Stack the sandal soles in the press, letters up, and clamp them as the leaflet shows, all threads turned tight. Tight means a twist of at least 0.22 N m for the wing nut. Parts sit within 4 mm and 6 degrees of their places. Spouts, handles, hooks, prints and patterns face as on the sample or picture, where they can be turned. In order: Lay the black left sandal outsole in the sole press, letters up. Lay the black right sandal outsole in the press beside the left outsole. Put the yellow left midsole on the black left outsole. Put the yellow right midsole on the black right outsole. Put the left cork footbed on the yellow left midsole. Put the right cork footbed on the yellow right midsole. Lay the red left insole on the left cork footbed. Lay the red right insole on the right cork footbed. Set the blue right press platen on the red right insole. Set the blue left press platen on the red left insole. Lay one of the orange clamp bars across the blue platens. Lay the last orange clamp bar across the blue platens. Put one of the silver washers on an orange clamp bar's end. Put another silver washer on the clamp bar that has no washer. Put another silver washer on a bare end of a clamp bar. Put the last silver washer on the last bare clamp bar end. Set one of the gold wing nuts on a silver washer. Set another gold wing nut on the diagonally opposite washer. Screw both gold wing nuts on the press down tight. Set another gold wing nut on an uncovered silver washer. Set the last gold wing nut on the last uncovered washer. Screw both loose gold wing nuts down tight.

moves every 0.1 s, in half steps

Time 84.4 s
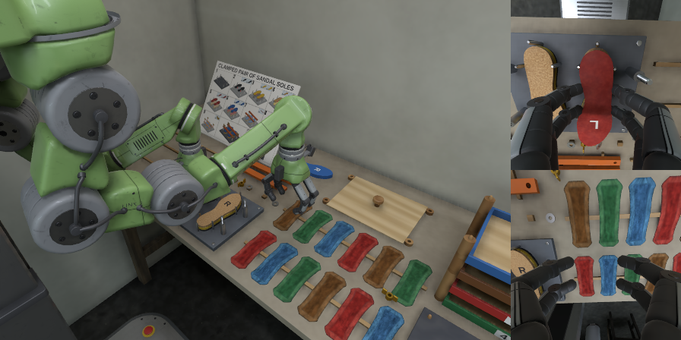C536 R519644416500600500574500432057t518464638i518537637m482537637r482463637e459595369 L453659447500600500425500567037t519528646i518476646m482473646r482530647e383621426

hold
L497506500500498500500
L496514501500496500500
L497522500
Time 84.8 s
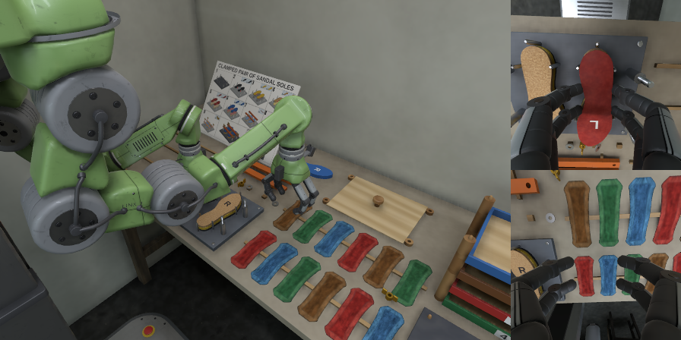C536 R519644416500600500574500432057t518464638i518537637m482537637r482463637e459595369 L452661448500600500425500566037t519528646i518476646m482473646r482530647e382622426

L497528497
L497520497
hold
L497506500500500500500
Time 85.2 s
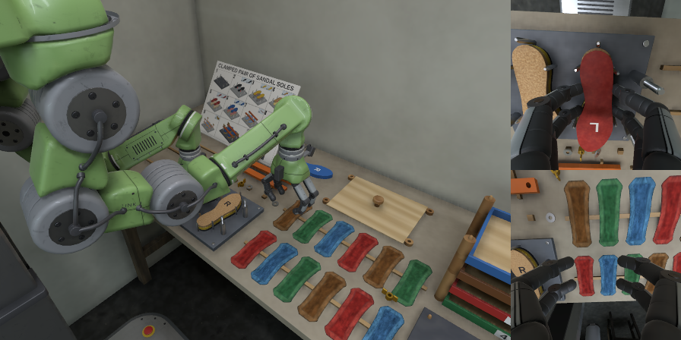C536 R519644416501600500574500432057t518464638i518537637m482537637r482463637e459595369 L453664447500600500424500565037t519528646i518476646m482473646r482530647e382623425

hold
hold
L496502498
L496500498
L495500497
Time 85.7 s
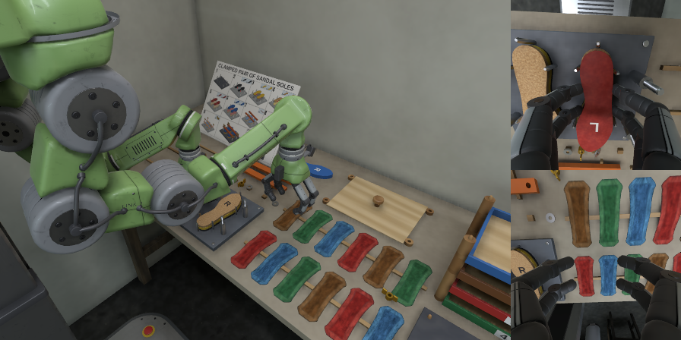C536 R519644416500600500574500432057t518464638i518537637m482537637r482463637e459595369 L452664447501600500424500565037t519528646i518476646m482473646r482530647e381623425

L493500495
L493504495
L495506497
Lt500498499m500513496r500485496
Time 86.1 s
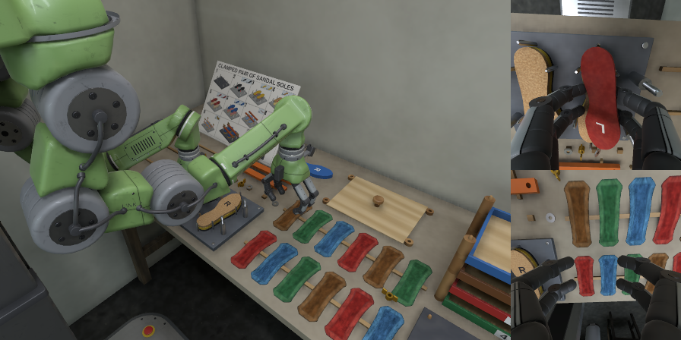C536 R519644416501600500574500432057t518464638i518537637m482537637r482463637e459595369 L452664447501600501424500565027t519523644i518480645m482476646r482527646e381623425

Lt500499500i500511497m500514496r500483496
hold
Lt500499500
Li500510497r500483496
L499508499t500503501i500503499m500507498r500490498
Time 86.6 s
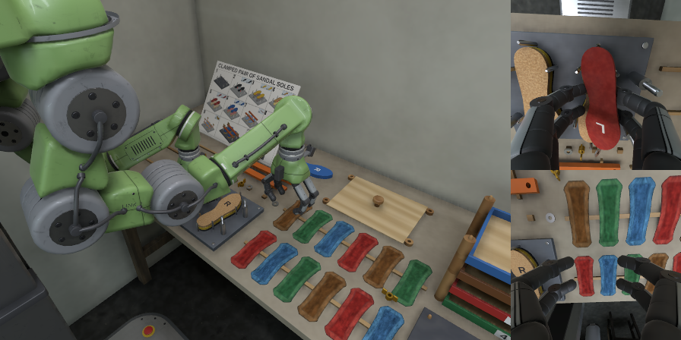C536 R519644416500600500574500432057t518464638i518537637m482537637r482463637e459595369 L452664447501600501424500565027t519523644i518480645m482476646r482527646e381623425

L501506499t500512502i500489501m500493500r500503500
L501504499t500517502i500480502m500484501r500512501
L504502499t500518502i500478502m500481501r500514501
Lt500512501i500486501m500486501r500516501
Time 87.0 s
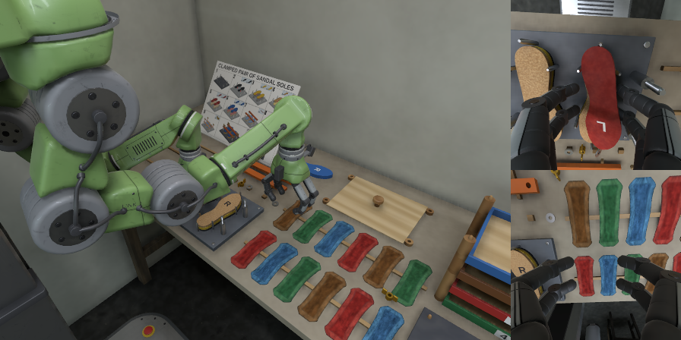C536 R519644416500600500574500432057t518464638i518537637m482537637r482463637e459595369 L453664447500600501424499565057t519538646i518465647m482465647r482535647e382623425

Lt500504500m500494500
Lr500502500
Lt500499500r500498500
hold
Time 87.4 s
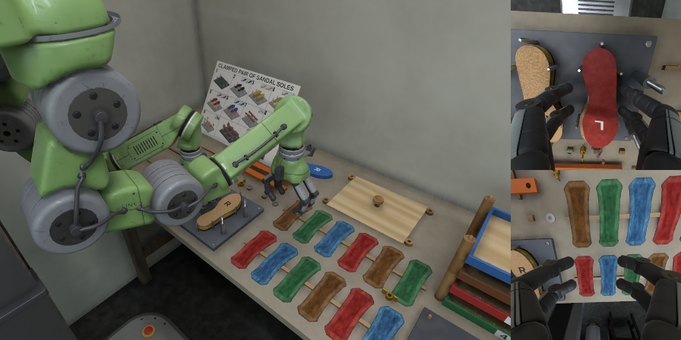C536 R519644416500600500574500432057t518464638i518537637m482537637r482463637e459595369 L453664447500600500424500565067t519542647i518459647m482459647r482543647e382623425

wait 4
L497500500
hold
hold
hold
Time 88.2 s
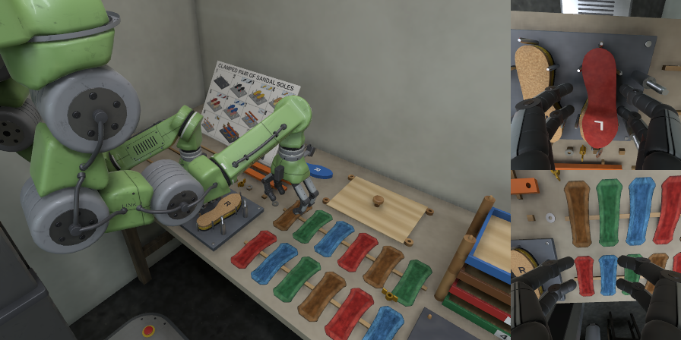C536 R519644416500600500574500432057t518464638i518537637m482537637r482463637e459595369 L453664447500600500424500565066t519541647i518459647m482459647r482541647e382623425

L498492504
L498488510
L504490513
L509494513
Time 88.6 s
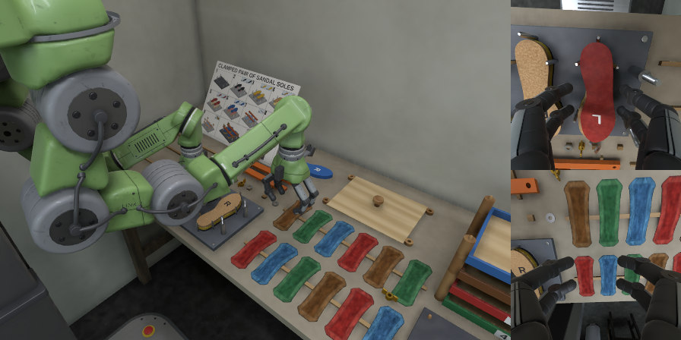C536 R519644416500600500574500432057t518464638i518537637m482537637r482463637e459595369 L454662449500600500424500565066t519541647i518459647m482459647r482541647e383622426

L508496506
L506498497
L505498493
L503500495
